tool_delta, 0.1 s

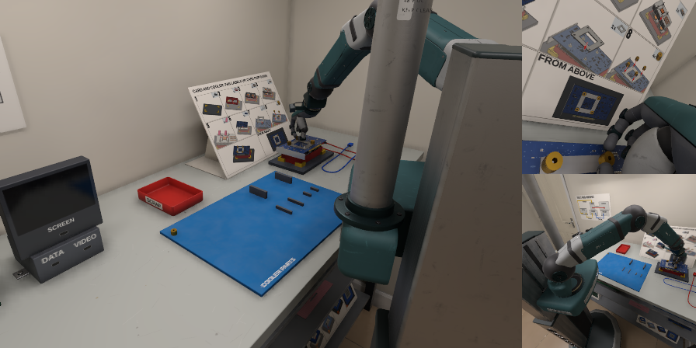R 138 412 1155, -1 100 0, -26 0 97, 7, tips 16 30 107, 22 60 108, 7 44 69. Base. Camera 478, 1 43 90, 100 -2 0

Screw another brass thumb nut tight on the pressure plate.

R499500500500500500496t492503500i507496500m500500499 B500500500
